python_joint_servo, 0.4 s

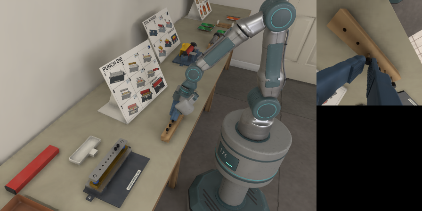R joints 31 5 137 18 23 -30, 394 -185 57, 30 -4 -95, 29 96 5, 10. Torso joints 36. Base. Camera 940 584 820, -41 -69 -60, -88 47 6
arm.servo_j([0.545, 0.083, 2.388, 0.319, 0.405, -0.520])
arm.gripper.move(0.010)
torso.move(0.036)
base.move(0.000, 0.000, 0.000)

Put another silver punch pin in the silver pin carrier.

arm.servo_j([0.518, -0.008, 2.284, 0.222, 0.592, -0.410])
arm.gripper.move(0.000)
